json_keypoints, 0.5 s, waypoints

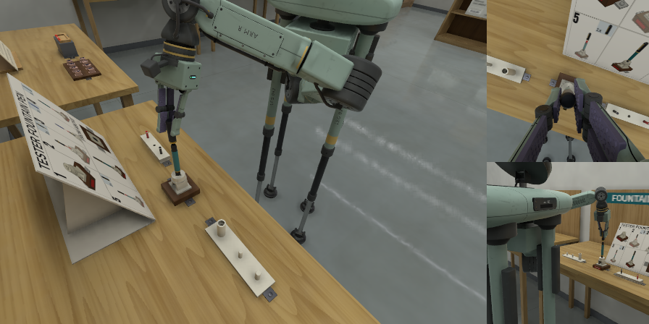R 698 -185 223, 33 -3 -94, -11 -99 0, 16. Camera 1072 164 569, -68 -29 -67, -44 89 6
{"arm": {"points": [658.9, -180.7, 336.0, 700.1, -166.6, 222.7, 696.2, -202.8, 222.6]}}

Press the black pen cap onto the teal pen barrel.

{"arm": {"points": [659.7, -180.3, 313.1, 700.1, -174.7, 199.8, 698.0, -194.6, 199.8]}}
